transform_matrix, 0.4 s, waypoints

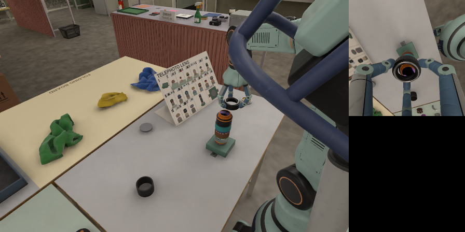R 280 -166 230, 0 -1 -100, -55 83 0, 55, tips 0 -36 146, 30 18 146, -31 18 146. Base. Camera 38 500 701, 49 -62 -62, -80 -60 -4
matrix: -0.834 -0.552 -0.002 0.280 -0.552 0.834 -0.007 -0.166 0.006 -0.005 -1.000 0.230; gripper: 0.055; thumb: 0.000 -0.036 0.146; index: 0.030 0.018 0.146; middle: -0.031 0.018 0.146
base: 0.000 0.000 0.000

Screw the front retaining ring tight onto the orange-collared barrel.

matrix: -0.628 -0.778 0.005 0.289 -0.778 0.628 0.000 -0.135 -0.003 -0.004 -1.000 0.216; gripper: 0.041; thumb: 0.000 -0.019 0.141; index: 0.007 0.004 0.137; middle: -0.007 0.005 0.136
